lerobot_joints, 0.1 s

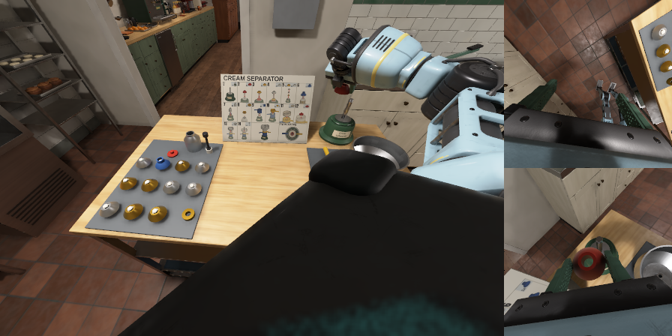R joints 141 81 -120 76 -127 85 78, 431 -779 1098, 6 -67 -74, -99 -11 1, 59. L joints 138 63 -101 92 104 -104 30, 473 411 1159, 0 0 -100, 0 -100 0, 110. Torso joints 466. Base. Head -40 48. Camera 136 -51 1382, 51 -43 -74, -64 -77 0
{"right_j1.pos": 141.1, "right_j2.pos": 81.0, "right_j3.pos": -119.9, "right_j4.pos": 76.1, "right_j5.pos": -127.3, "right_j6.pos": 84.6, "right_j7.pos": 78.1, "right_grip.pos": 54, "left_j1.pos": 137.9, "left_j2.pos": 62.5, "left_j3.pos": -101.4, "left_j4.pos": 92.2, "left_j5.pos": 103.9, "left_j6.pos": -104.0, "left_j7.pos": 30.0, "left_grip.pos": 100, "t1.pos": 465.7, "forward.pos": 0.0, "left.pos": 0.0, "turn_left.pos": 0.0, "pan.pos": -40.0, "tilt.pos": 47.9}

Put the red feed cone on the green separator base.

{"right_j1.pos": 141.4, "right_j2.pos": 81.0, "right_j3.pos": -122.0, "right_j4.pos": 75.9, "right_j5.pos": -127.2, "right_j6.pos": 83.3, "right_j7.pos": 79.4, "right_grip.pos": 48, "left_j1.pos": 138.1, "left_j2.pos": 62.6, "left_j3.pos": -101.3, "left_j4.pos": 92.3, "left_j5.pos": 104.0, "left_j6.pos": -104.2, "left_j7.pos": 30.1, "left_grip.pos": 100, "t1.pos": 465.2, "forward.pos": 0.1, "left.pos": 0.0, "turn_left.pos": 0.0, "pan.pos": -40.0, "tilt.pos": 47.9}
